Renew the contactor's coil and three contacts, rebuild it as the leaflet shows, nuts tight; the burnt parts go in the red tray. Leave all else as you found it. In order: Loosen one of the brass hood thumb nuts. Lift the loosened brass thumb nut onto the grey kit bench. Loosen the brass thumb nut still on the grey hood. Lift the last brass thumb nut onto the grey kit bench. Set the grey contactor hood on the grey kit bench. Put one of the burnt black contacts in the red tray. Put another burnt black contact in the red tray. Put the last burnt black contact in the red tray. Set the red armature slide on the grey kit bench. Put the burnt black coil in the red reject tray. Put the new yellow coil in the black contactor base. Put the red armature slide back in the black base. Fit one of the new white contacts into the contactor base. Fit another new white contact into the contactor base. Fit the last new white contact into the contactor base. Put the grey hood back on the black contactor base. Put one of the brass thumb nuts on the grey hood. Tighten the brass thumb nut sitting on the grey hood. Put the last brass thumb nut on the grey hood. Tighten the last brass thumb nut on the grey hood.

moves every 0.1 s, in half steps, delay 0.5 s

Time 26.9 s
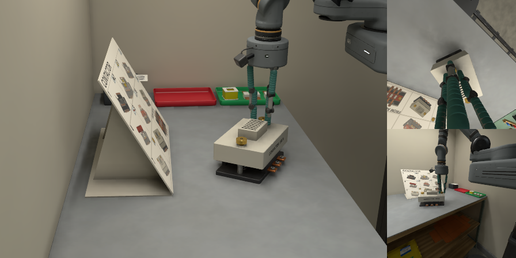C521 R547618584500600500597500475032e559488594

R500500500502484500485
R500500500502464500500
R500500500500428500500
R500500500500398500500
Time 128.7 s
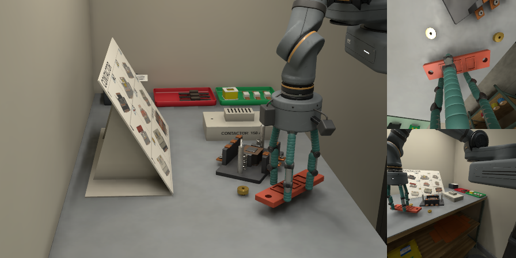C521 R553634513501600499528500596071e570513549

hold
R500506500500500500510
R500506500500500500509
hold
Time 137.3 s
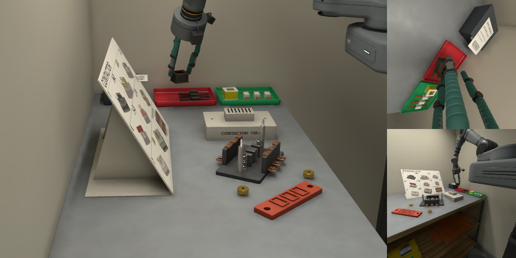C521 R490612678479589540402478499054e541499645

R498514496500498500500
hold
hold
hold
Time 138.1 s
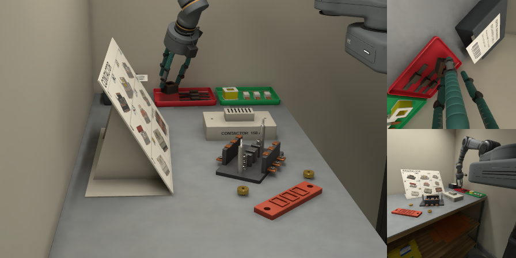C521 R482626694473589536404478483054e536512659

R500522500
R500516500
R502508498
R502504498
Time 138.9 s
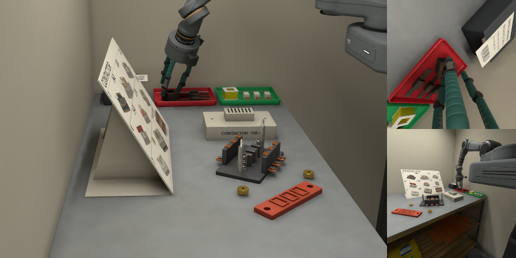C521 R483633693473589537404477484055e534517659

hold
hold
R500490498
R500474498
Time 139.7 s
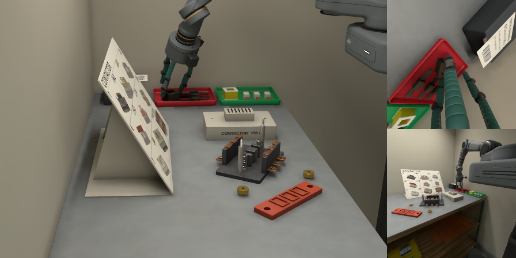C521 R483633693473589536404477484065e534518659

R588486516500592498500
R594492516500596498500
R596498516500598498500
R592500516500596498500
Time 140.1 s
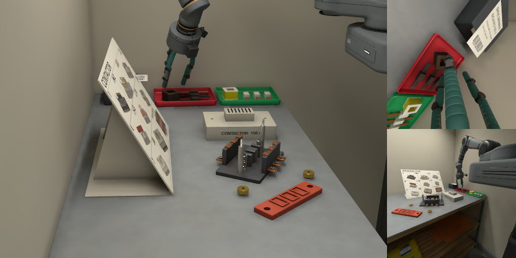C521 R487624694479589540403477500065e536511657

R592502514500596498500
R592504514500596498500
R586506514500590498500
R580510512500584500500
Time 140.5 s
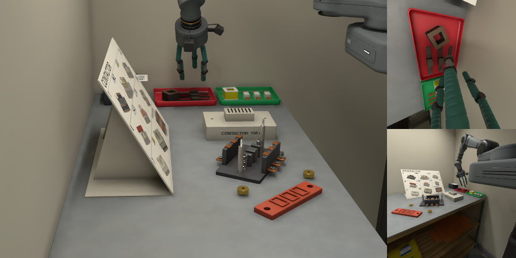C521 R506621697509589544424477561065e536509655

R560518507500566500500
R534526503500540498500
R512524500500518498500
R502512500
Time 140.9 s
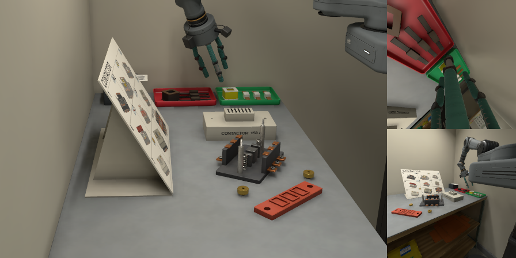C521 R525621700536589527484477596065e537512663

hold
hold
hold
hold
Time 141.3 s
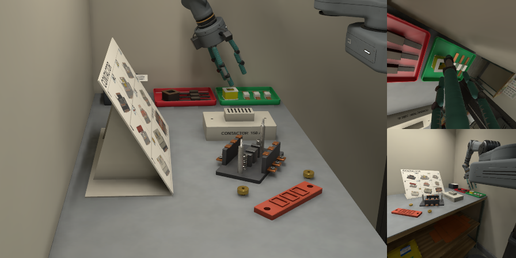C521 R536626701544589510524477594065e539516674

R502510494500502500500
R506520490500506502500
R506528492
R502530498500502500500
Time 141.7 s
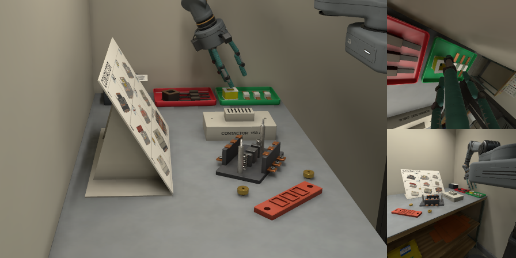C521 R536626701545589510525477594065e539518674

R498520500
R498508500
hold
hold
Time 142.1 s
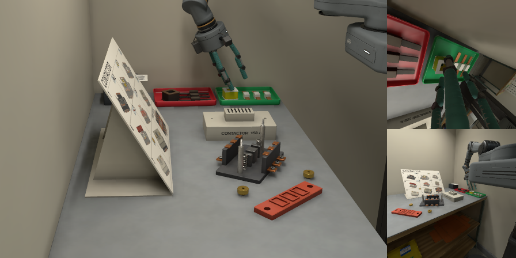C521 R537629700544589509527477593065e539519674

R500500500500500500487
R500500500
hold
hold
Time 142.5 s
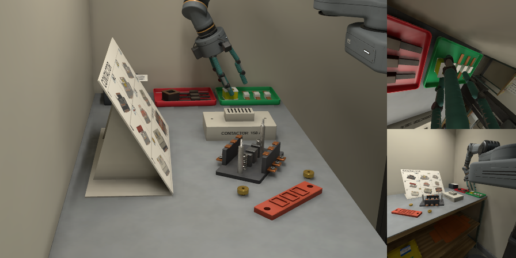C521 R537633700545589509528477593065e538522675

R500496500
R500480500
R500458498500498500496
R500436492500496500500
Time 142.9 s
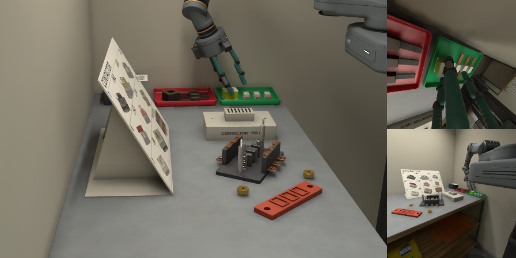C521 R537633699545589509528477593055e538522675

R502420478500492500500
R503428446500486500500e517432456
R504444416500482498500
R506458402500480496500
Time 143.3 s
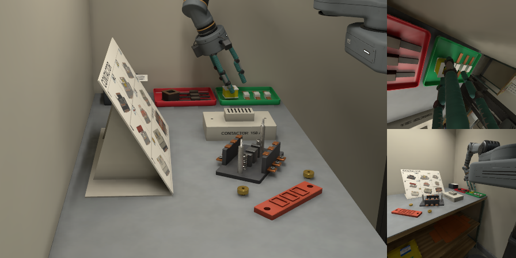C521 R537630700544589509528477593055e538521675

R504468396500480498500
R504474394500478498500
R506478394498478498500
R506482394498480498500
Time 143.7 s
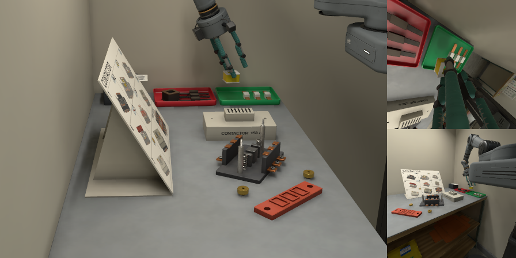C521 R537615691542590513520477595054e542507669

R506484394500480498500
R504486392500480500500
R504488390498480500500
R506490392498480498500
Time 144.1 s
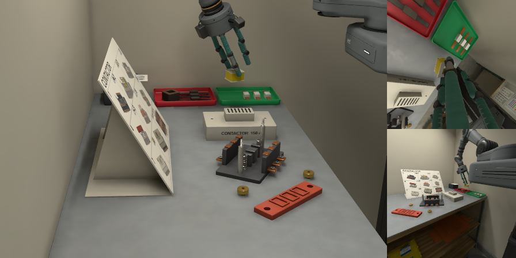C521 R538608669541589520504477597054e543496650

R506492394500480498500
R504494394500478500500
R504494392498478500500
R504496392498480500500
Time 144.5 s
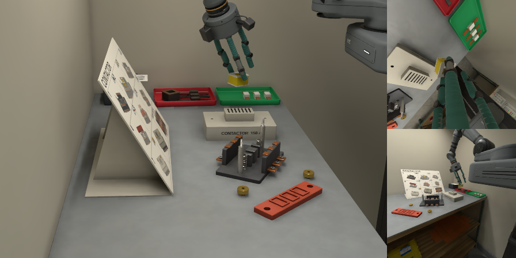C521 R538605646537589526488477597054e545492631

R504498392498480500500
R504500392500478500500
R504500392500478500500
R504502392500478500500
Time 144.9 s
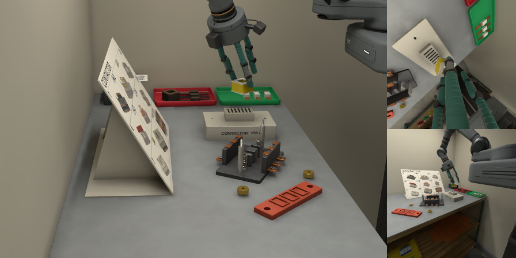C521 R539603622533589532473477593054e548490613

R504504394498480500500
R504508394498480500500
R504516400498480500500
R503542432498486500500
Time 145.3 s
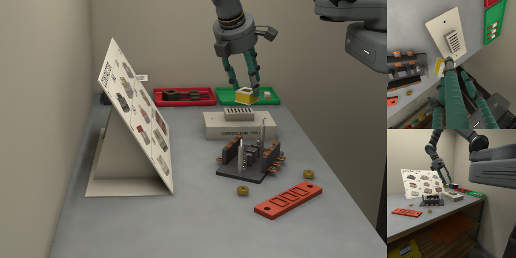C521 R539603598528589537458477588054e551492594

R501564470
R498562496
R498546504498500500500
R500524502
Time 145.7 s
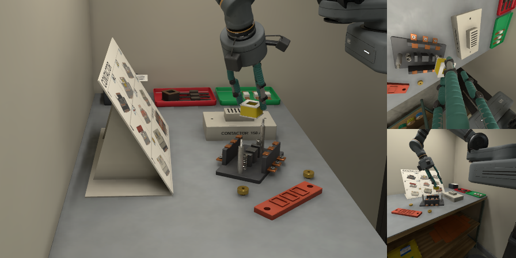C521 R540605575522589540445477580054e555498577

hold
R500500500
hold
hold
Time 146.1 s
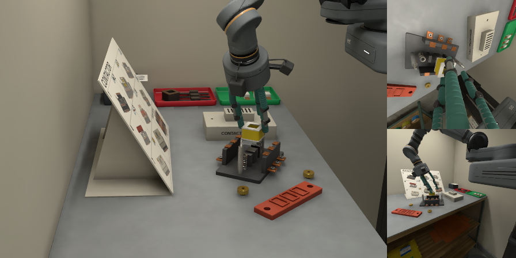C521 R540617569520589541441477578054e554507567

R500498500
R500502500
R500512500
R500518500500500502500
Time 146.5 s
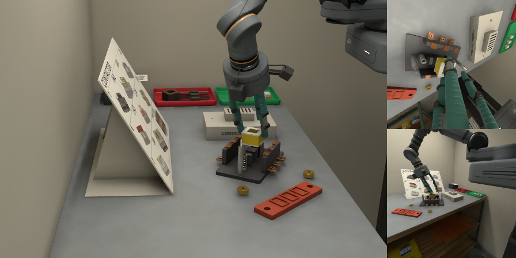C521 R540619569520589541441478578054e553509567

R498520500
R500520500
R500516500
R500510500
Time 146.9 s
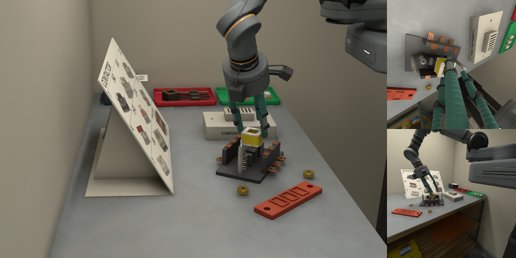C521 R540619569520589541441478578054e553509567

R500504500
hold
hold
R500512500
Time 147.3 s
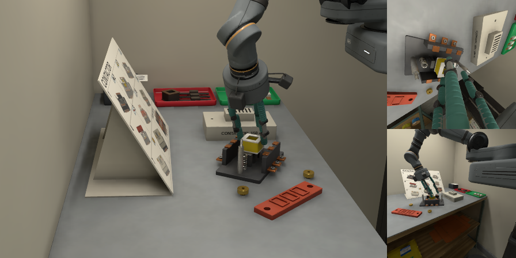C521 R540624569519589541441477578054e552512565

R500522500
R500526500
R500524500
R500516500
R500510500
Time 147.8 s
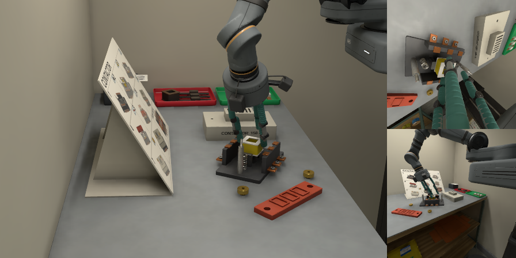C521 R540625569519589541441477578054e552513565

hold
hold
R500502500500500500510
R500502500500500500506
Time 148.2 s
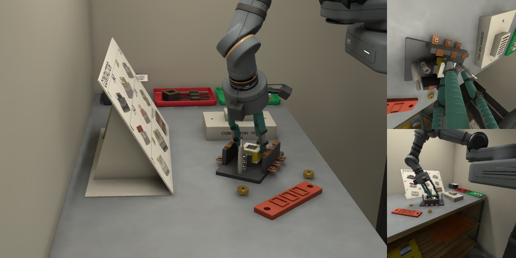C521 R540630569519589541441477578054e550517564

hold
hold
R500496500
R500476500
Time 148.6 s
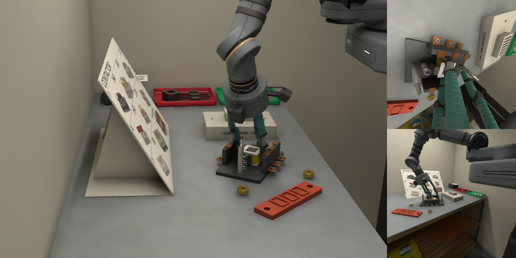C521 R540631569519589541441477578054e550518564

R500452500
R500434500
R502432500
R500458500
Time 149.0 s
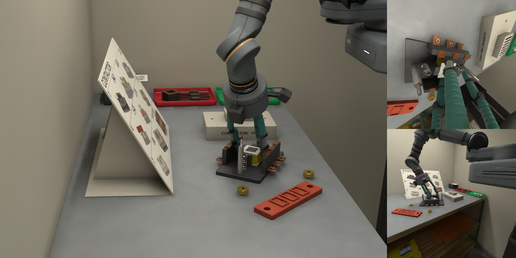C521 R540632569519589541441477578061e550518564

R500486500
R500500500
hold
hold
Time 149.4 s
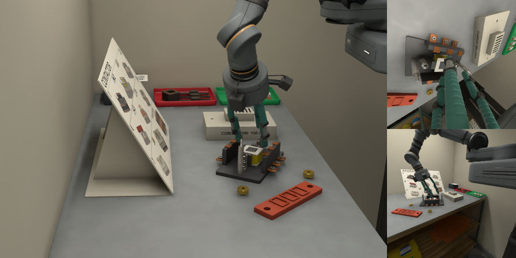C521 R540623569519589541441477578061e552511566

hold
R500480500500500500519
R502462496
R509454472494510502500
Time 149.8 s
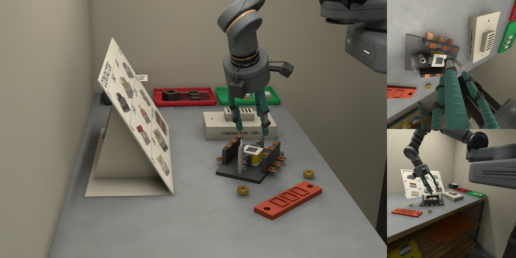C521 R540617569519589541441477578061e553507567

R515460446490520504500
R520476422488528508500
R526492405486534510500
R528498399486534510500
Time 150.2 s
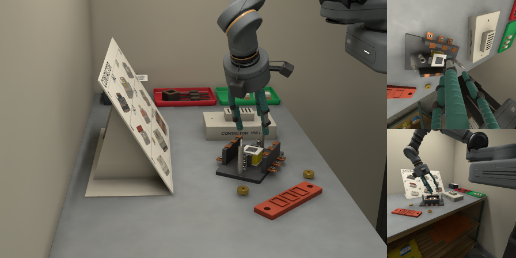C521 R540616569519589541441477578061e554506568

R528500401486534510500
R528502401486534512500
R526502401486534514500
R524506404486534514500
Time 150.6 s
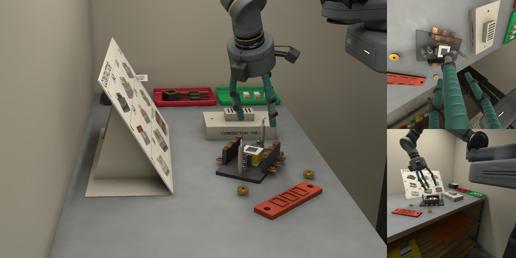C521 R542607559521592533453480586080e558501567

R524516406486534516500
R519546428488534516500
R511576452490534516500
R503588474492532516500
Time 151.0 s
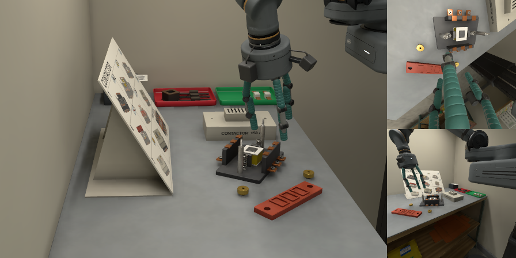C521 R548607537519596518478486597080e563501561

R500584486492528514500
R498568496494520510500
R498548502496510506500
R498526502498504504500
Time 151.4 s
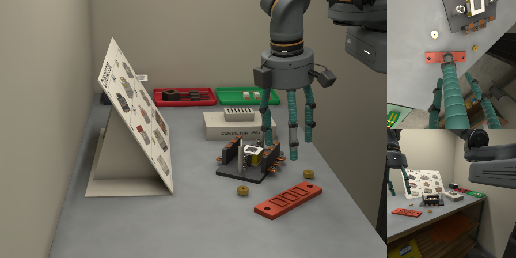C521 R553612518510599506505493600080e570503553

R498510502
hold
hold
hold
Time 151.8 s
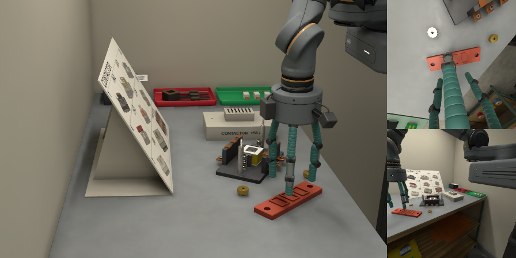C521 R553629513502600501526499597080e571511547

hold
hold
hold
hold
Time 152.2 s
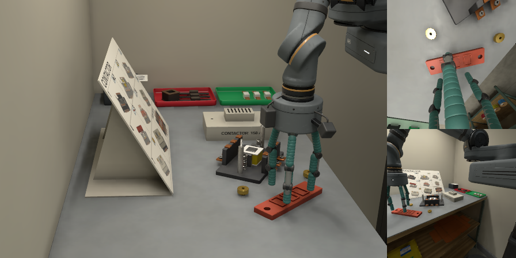C521 R553633514500600500527500596080e571513546

R500510502e496514504
R500520502e496518502
R498522500
R500520498
R500520498
R500518500
R500510500
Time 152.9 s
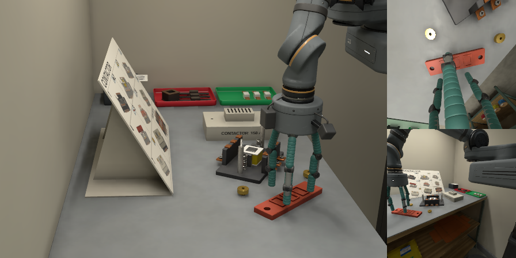C521 R553634514500600501527499596080e570514547

hold
hold
hold
R500500500500500500483
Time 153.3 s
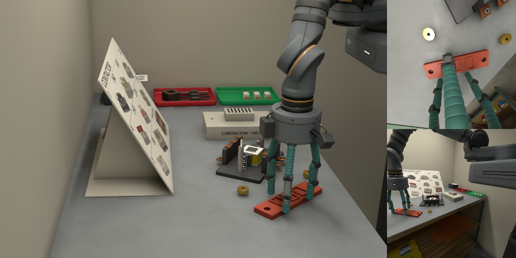C521 R553639514500600501527499596080e570518546

hold
hold
hold
hold
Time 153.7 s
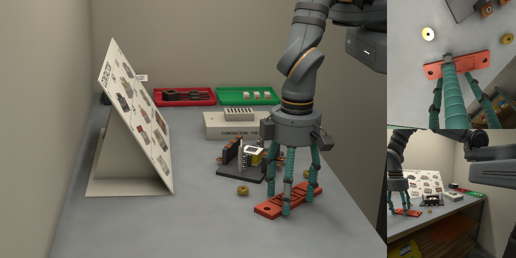C521 R553640514500600500527500596080e570519545

hold
hold
hold
R500498500
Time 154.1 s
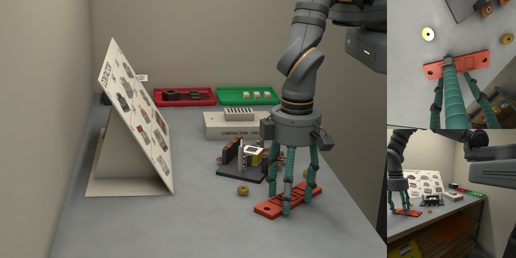C521 R553640514500600500527500596072e570519545

R500482500
R500462500
R500438502
R500422502
R500408500
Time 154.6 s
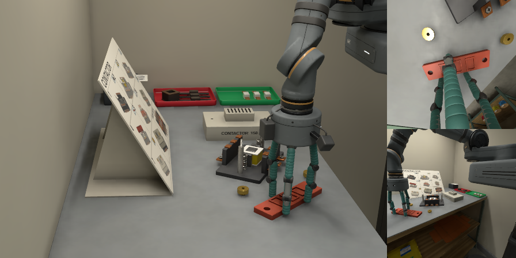C521 R553640514500600500527500596071e570519545

R498404504
R493418526500494500500
R483440554500488500500
R476466578500484498500
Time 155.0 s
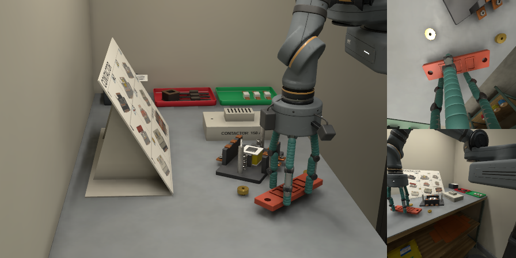C521 R553632514500600500527500596071e571513548

R470482593502482498500
R470494599502480498500
R470498597502480500500
R470502597502480500500
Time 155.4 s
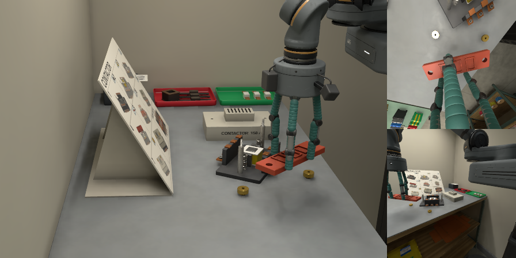C521 R552613516499600500525501597071e573500555

R470504595502480500500
R474506583502482498500
R479510570502486498500
R487520544502492500500
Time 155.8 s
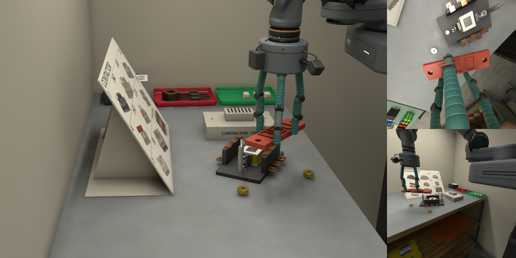C521 R547608535500600499512501599071e570492570

R494526522502496502500
R498516506502498500500
R500504500
R500498500500500500500
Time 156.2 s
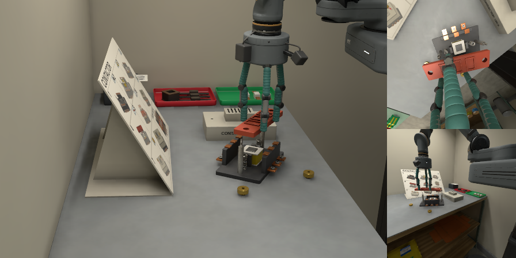C521 R541609555500600499497501600071e565489583

hold
R500500500
R502510502
R502518504
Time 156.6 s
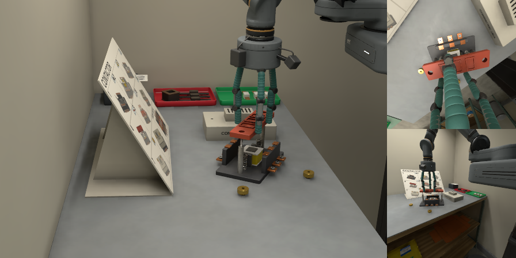C521 R539614561500600500493500600071e561490585

R502522504
R500522502
R500520500
R500514500
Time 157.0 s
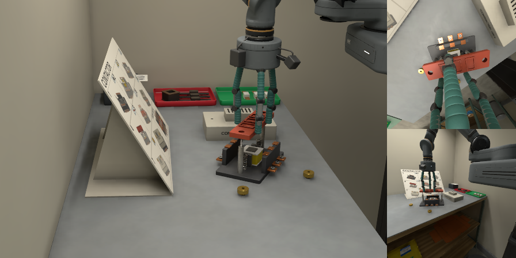C521 R539614561500600500492500600071e561491585

R500508500
hold
hold
hold
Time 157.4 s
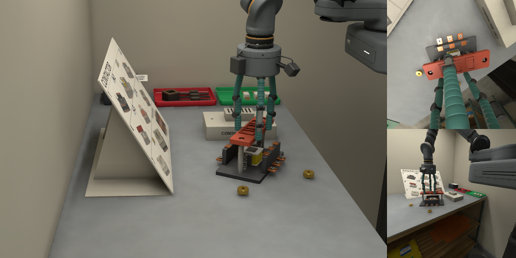C521 R539619562500600500492500600071e559493583

R500510500
R500520502
R500524500
R500522500
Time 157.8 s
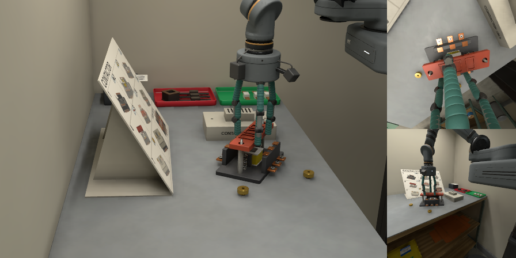C521 R539621562500600500493500600071e558495582

R500516500
R500508500
R500504500
hold
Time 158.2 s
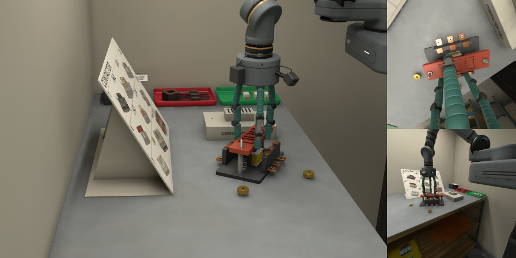C521 R539624562500600500493500600071e557497581

hold
hold
hold
R500502500500500500510
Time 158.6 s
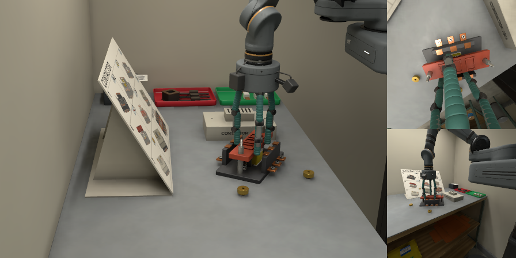C521 R539627562500600500493500600071e556499579

R500502500500500500509
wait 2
R500484500
R500456500
R500452500
